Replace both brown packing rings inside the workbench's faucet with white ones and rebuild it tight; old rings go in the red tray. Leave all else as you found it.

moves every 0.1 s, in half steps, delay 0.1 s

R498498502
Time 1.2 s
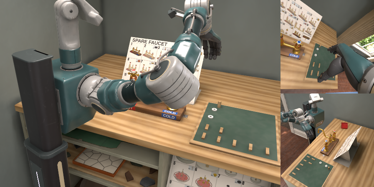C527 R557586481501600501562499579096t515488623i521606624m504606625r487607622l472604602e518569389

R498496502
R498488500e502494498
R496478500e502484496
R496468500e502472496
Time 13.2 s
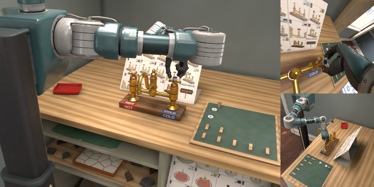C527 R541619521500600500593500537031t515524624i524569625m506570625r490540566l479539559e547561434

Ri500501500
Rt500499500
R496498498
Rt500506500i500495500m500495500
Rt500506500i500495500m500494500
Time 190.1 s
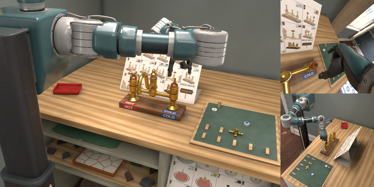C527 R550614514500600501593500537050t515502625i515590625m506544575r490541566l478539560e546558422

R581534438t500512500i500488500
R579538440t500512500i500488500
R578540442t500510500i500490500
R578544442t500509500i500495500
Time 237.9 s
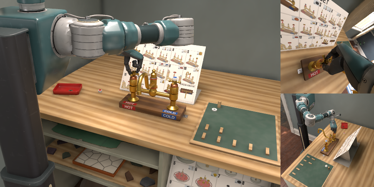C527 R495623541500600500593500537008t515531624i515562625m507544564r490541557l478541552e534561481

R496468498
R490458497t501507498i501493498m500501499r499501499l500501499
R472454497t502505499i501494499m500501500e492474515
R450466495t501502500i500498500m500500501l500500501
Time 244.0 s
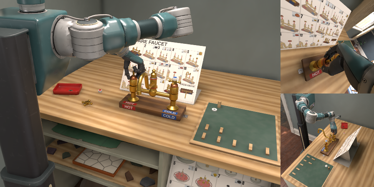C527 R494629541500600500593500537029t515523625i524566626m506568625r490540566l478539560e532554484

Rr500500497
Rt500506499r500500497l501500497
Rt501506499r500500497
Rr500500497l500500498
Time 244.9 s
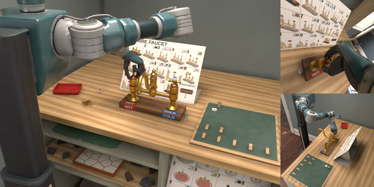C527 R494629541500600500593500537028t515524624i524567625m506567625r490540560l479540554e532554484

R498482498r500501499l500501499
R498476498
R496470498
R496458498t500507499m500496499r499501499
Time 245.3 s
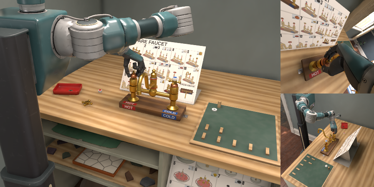C527 R494625541500600500593500537028t515524624i524567625m506567625r490541559l478541553e533552483

R494448497t500508498r499501498l500500499
R477448488i499496499
R454458475m500496498r500501498l500500499e489476513
R434498463t501508499
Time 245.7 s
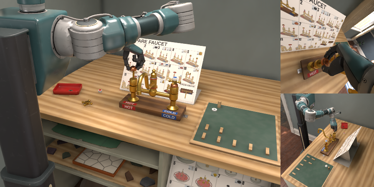C527 R492615539500600500593500537027t515525624i523567625m506567625r490542557l478541552e532548483

R424540456
R422566454
R426574456
R430578458
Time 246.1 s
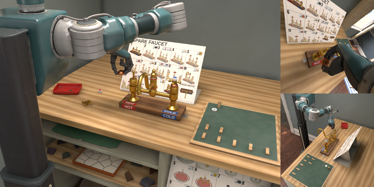C527 R478622531500600500593500537027t516525624i523567625m506567625r490543556l478541552e527552491

R432580459e449554549
R434582461
R435582463
R443580468
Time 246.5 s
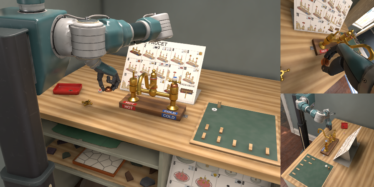C527 R462641522500600500593500537027t516525624i523567625m506567625r490543556l478541552e512569504

R455576473e458560518
R474562483e471542509
R491546493e486526501
R498536498e494518497
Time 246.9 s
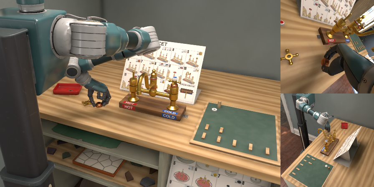C527 R455656518500600500593500537027t516525624i523567625m506567625r490543556l478541552e505579506

R498530498
R498522498t499508498l500501499
R498514500
hold
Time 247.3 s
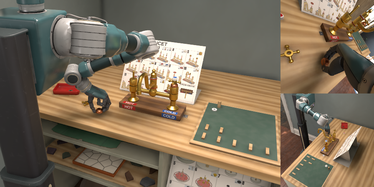C527 R455662518500600500593500537027t516525624i523567625m506567625r490543556l478542551e504582506

hold
hold
R498500498
R496502498
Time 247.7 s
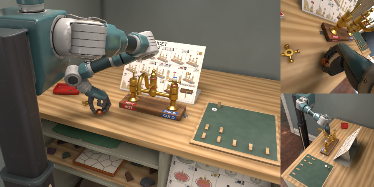C527 R455663518500600500593500537027t515525624i523567625m506567625r490543556l478542551e504582506

R496504500
R498504500
R498506498
R498506498
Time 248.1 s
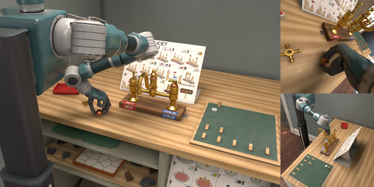C527 R455664518500600500593500537027t515525624i523567625m506567625r490543556l478542551e504583506

R498504498
R498498498
hold
Rt502508499i500497500
R498500500
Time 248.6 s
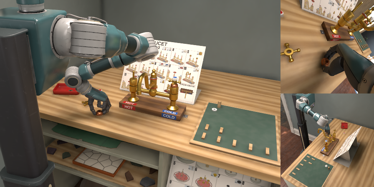C527 R455665518500600500593500537027t515525624i523567625m506567625r490543556l478542551e504583506

hold
hold
Rt500507498
Rt500502500i500499500m500499500
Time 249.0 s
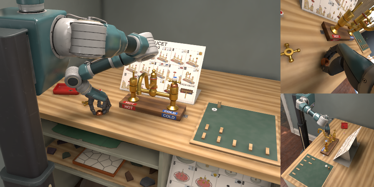C527 R455665518500600500593500537027t516525624i524567626m506567625r490543556l478542551e504583506

Rt500499500i500501500m500501500
Rt500499500i500502500
Rt500498500i500503500m500502500
Rt500498500i500503500m500503500
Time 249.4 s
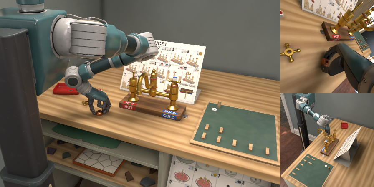C527 R455665518500600500593500537030t515523625i524568626m506568625r490543556l478542551e504583506

Rt500495500i500507500m500505500r500500501l500499501
Rt500490500i500512500m500508500r500498504l501498503
Rt500490499i500512499m500507500r500499504l501498506
Rt500496499i500509499r500498506l501499503
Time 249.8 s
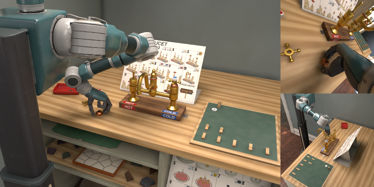C527 R455665518500600500593500537049t515514624i524579625m506577625r490541559l478540554e504583506

Rt500501500i500503500l501498503
Ri500498500r500499505l501499503
R496498498i500496501r500500502
R496486498r500500502l500500502
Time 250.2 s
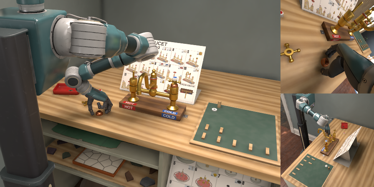C527 R455665518500600500593500537050t515515624i524581625m506578625r490540564l479539558e504583506

R498472500
R498456500i500499500r500500501l500500501
R500442500
R515428510e526450497
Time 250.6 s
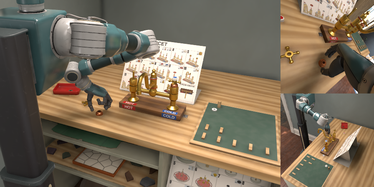C527 R455656518500600500593500537048t515515624i524578626m506578625r490540566l479539559e506579506

R534420520e541434488
R549416527e553430475
R557414532e556428466
R561414537e557430458
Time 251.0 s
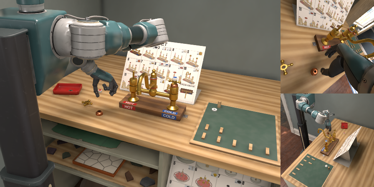C527 R465638523500600500593500537048t515515624i524578626m506578625r490540566l479539559e517564501

R561416537
R565418537
R566420539e544442446
R572428542
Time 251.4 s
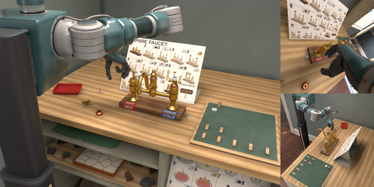C527 R477623531499600500593501537048t515515624i524578626m506578625r490540566l479539559e525555493

R574440544
R565478537
R549520529
R526544517
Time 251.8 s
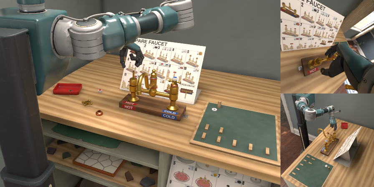C527 R493615540499600500593501537048t515515624i524578626m506578625r490540566l479539559e533549482

R506548505
R496548498
R496548498e497522506
R496546498e497516508
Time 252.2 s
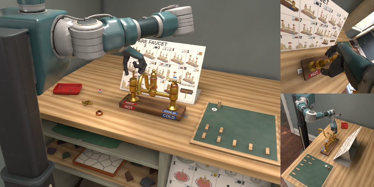C527 R494624541500600500593500537048t515515624i524578626m506578625r490540566l479539559e533553483

R496540498
R496528498
R498518498500504500500
R498506500500536500500
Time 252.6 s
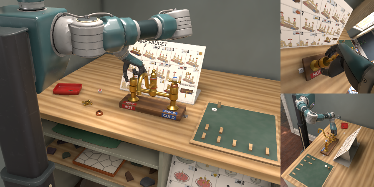C527 R494632541500600500593500537048t515515624i524578626m506578625r490540566l479539559e532556484

R498500500500574498500e469516543
R496498500500594498500
R496496500500594498500e466508541
R496496498500564500500e477492526
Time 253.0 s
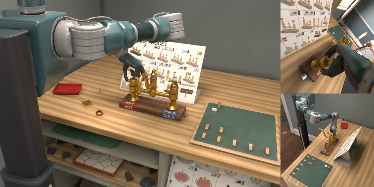C527 R494633541500600500597500476048t515515624i524578626m506578625r490540566l479539559e525560493

hold
R498500496
hold
Rt500502500i500497500m500498500
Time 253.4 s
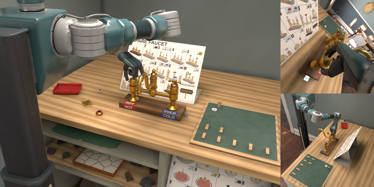C527 R494633541499600500594501466048t515515624i524578626m506578625r490540566l479539559e524559495

Rt500505500i500495500m500496500
Ri500495500m500496500
Rt500504500i500494500m500496500
Rt500504500i500494500m500496500
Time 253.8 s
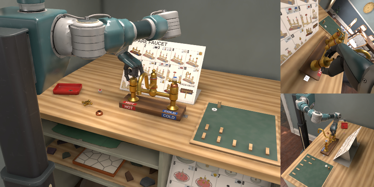C527 R494633541500600500594500466040t515519624i524573626m506574625r490540566l479539559e524559495

Rt500504500i500494500m500496500
Rt500504500i500499500m500496501
Rt500499500m500496501
Rm500498500
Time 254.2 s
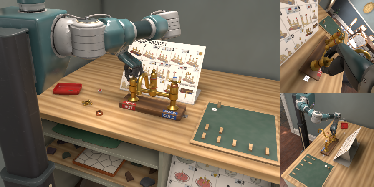C527 R494633541500600500594500466034t515521625i524570626m506570626r490540566l479539559e524559495

Rt500512497i499491498m500495498r500500499l500500499
Rt501524494i499486497m500490496r500500497l501500497
Ri499488497
R498498498500496500500t502524493i498487496m500489496r500500497l501501497
R498498498500462500500r500500497l501501497
